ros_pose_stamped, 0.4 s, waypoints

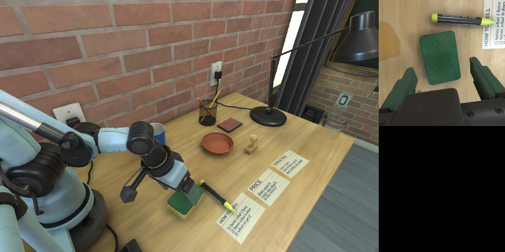R 237 -135 967, 32 -10 -94, 21 -96 18, 88. Camera 58 -374 1384, 54 61 -58, 75 -66 0
pose: {position: {x: 0.2365, y: -0.1354, z: 0.9666}, orientation: {x: 0.978, y: 0.119, z: 0.156, w: 0.072}}
gripper: {position: 0.0880}

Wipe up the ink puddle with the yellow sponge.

pose: {position: {x: 0.2487, y: -0.1376, z: 0.9271}, orientation: {x: 0.978, y: 0.119, z: 0.156, w: 0.071}}
